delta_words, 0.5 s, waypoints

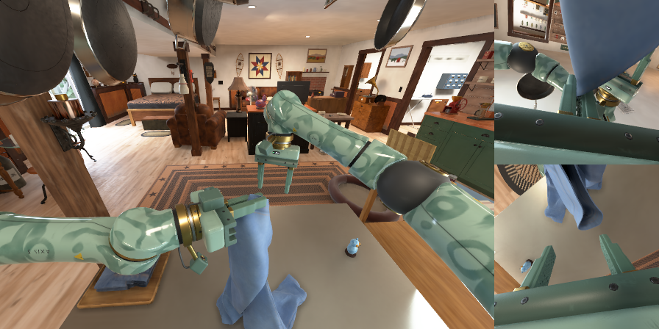R 76 299 421, -5 99 -13, -96 -1 29, 65. L 23 234 278, 89 4 46, -46 3 88, 4. Base. Head -3 29. Camera 1633, 0 48 88, 100 0 0

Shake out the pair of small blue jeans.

R left 13 down 8 near 5 tipnear 1 ccw 3 open 8 L up 1 tipaway 0 close 3 B500500500
